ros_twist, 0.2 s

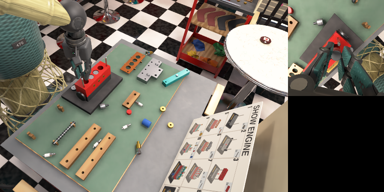R 534 40 169, -1 1 -100, -88 -48 0, 21. Base. Camera 970 -283 724, -27 54 -80, 82 56 10

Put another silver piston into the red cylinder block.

twist: {linear: {x: 0.001, y: 0.002, z: -0.007}, angular: {x: 0.00, y: 0.00, z: 0.00}}
gripper: {position: 0.000}
cmd_vel: {linear: {x: 0.000, y: 0.000}, angular: {z: 0.00}}
